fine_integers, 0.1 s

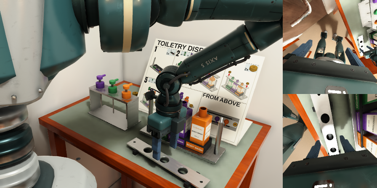R 177 -334 817, 1 1 -100, 62 -79 0, 64. L 279 74 1137, 0 0 -100, 0 -100 0, 110. Base. Camera -393 -184 1257, 90 -13 -42, -13 -99 1
17661,-33439,81691,-29630,-10244,-129,6362,27894,7359,113655,31408,11,13,11000,0,0,0

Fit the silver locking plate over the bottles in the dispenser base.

17682,-33450,81261,-29647,-10189,-136,6362,27900,7353,113651,31410,10,11,11000,7,-3,1
